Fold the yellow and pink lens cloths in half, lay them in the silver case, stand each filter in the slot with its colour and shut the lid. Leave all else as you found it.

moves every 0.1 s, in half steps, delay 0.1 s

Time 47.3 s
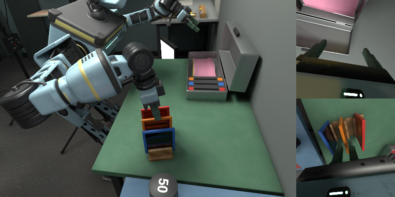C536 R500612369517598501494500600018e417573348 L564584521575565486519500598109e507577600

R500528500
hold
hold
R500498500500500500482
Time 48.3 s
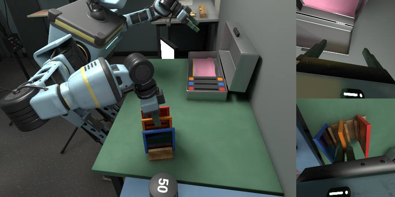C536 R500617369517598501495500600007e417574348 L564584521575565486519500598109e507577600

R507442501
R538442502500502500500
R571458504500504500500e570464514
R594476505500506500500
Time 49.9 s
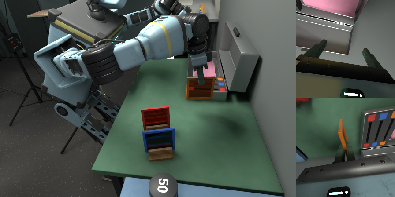C536 R546602414517599498511500599007e471557376 L564584522575565486519500598109e507577600

R528496599500506500500
R528496599e544488568
R531498599501504498500e543486575
R536504598501506498500
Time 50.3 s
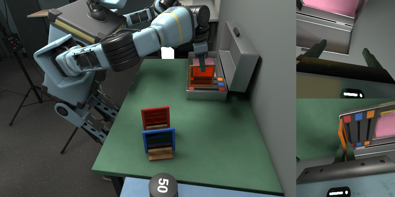C536 R553601436517599498515500599007e481555392 L564584521575565486519500598109e507577600

R542510589500506500500
R540516572500504500500
R535516551
R520510526
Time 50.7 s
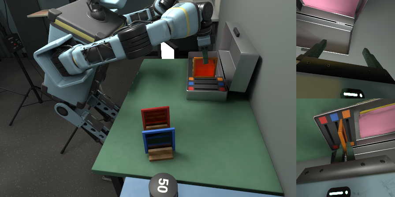C536 R560604451517599497518500598007e489557409 L564584522575565486519500598109e507577600

hold
hold
hold
R498510499500502500500
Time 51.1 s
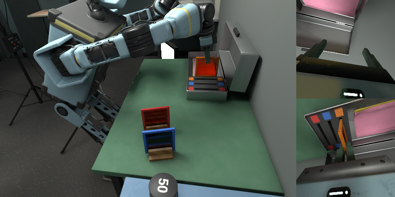C536 R562605453517599497518500598007e489557410 L564584521575565486519500598109e507577600

R498520496498502499500
R498526496
R500522497
R500514500
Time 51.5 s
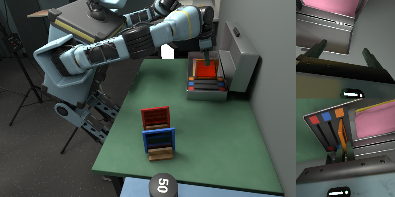C536 R562610452518598496519500598007e490559409 L564584521575565486519500598109e507577600

hold
hold
hold
R500514500
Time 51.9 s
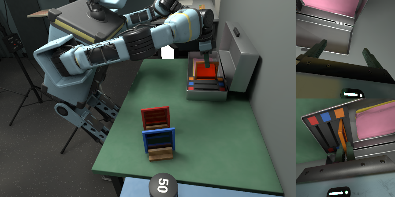C536 R562610452518598496519500598007e490560409 L564584522575565486519500598109e507577600

R500528500
R500534500
R501528498500502500512
R500518500
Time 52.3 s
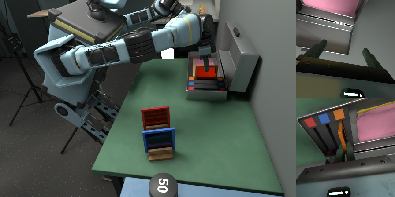C536 R562617452517598496520500598016e490563408 L564584521575565486519500598109e507577600

hold
hold
hold
hold
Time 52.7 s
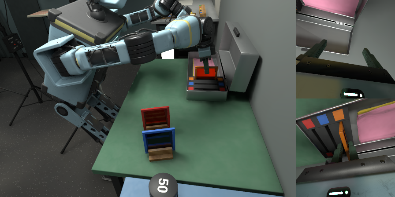C536 R562618452517598496520500598019e490563408 L564584522575565486519500598109e507577600

R498466499
R495436493500498500506
R479430469501496498500
R463448439500496500500
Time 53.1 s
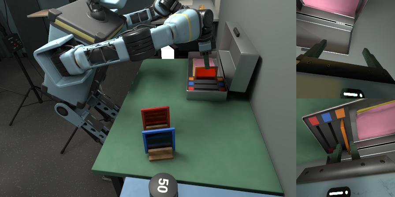C536 R560607449518598497518500598025e488558405 L564584522575565485519500598109e507577600

R450470417500494500500e456476414
R443488410502492501500
R441496406502492501500
R441498406499494502500
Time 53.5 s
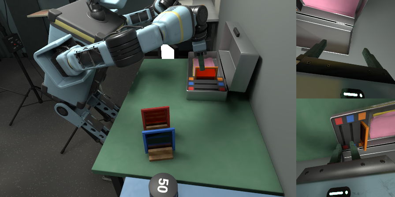C536 R546603427518598498513500599025e477555385 L564584521575565485519500598109e507577600

R441498406499494502500
R443496408500492500500
R441496406500492500500e426510430
R441496406499492502500e422508437
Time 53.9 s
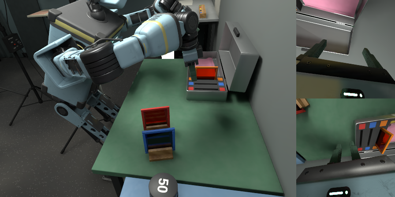C536 R535602409518598499508500600025e461558368 L564584521575565485519500598109e507577600

R443496408499492502500e421510444
R441498406500494503500
R441498406502494501500
R441498406500492500500
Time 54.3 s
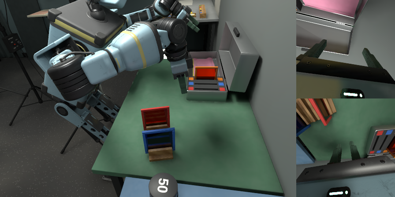C536 R522601389518598500502499600025e444561356 L564584522575565485519500598109e507577600

R442500405499492502500
R441504406499494502500
R444514409500494500500
R446520413500494500500
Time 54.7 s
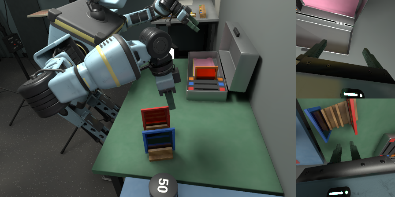C536 R509603369518598501497499600025e427568350 L564584522575565485519500598109e507577600

R460516436499496502500
R476510461
R484508473500498500500
R486506477500498500500e486518495
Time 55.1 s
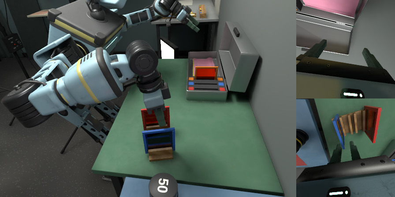C536 R502605357517598502494499600025e419571348 L564584522575565485519500598109e507577600

R492504485e494516498
R497502495
hold
hold
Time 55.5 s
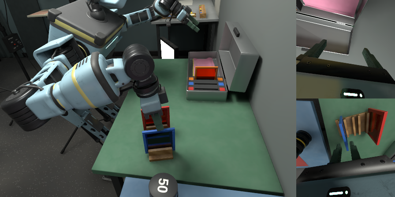C536 R501606356517599501494500600025e418573348 L564584522575565486519500598109e507577600

R498522499500502500492
R497544497
R497552497500502500500
R498546499
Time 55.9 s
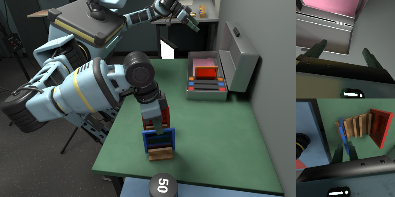C536 R501613355517599501495500600017e416575348 L564584521575565486519500598109e507577600

R499528502
hold
R500500500
R500500500500500500482
R500500500
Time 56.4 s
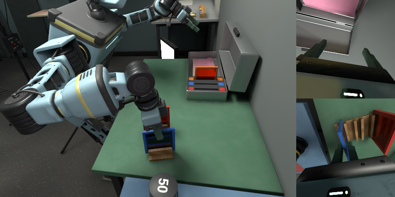C536 R501617355517598501495500600017e416576348 L564584522575565486519500598109e507577600

hold
hold
hold
hold
R500468500
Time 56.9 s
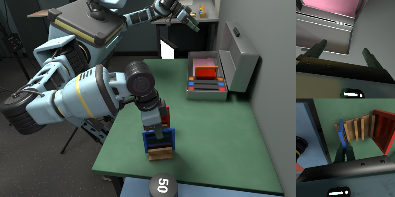C536 R501616355517599501495500600007e416576348 L564584521575565486519500598109e507577600

R507438501
R541440501500502500500
R574458506500506500500
R592474522500508500500e589472519
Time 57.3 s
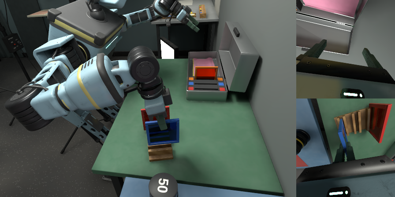C536 R509606356517599501497499600007e426573349 L563584522575564486519500598109e507577600

R591486542498510499500
R571490567498508499500
R554494587500506500500
R546496596500506500500
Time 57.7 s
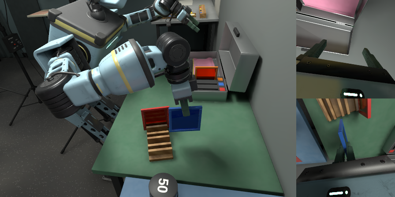C536 R525603370517599499503500600007e443568354 L564584521575565486519500598109e507577600

R544496599500508500500
R544496599500508500500
R542496598500506500500e561482540
R542496598501506498500
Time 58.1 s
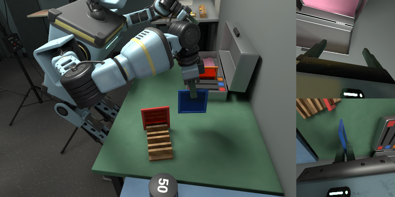C536 R535603391517599498509500600007e457566362 L564584521575565486519500598109e507577600

R542494598501506498500
R543494596500506500500
R543496596500506500500
R542496598500506500500
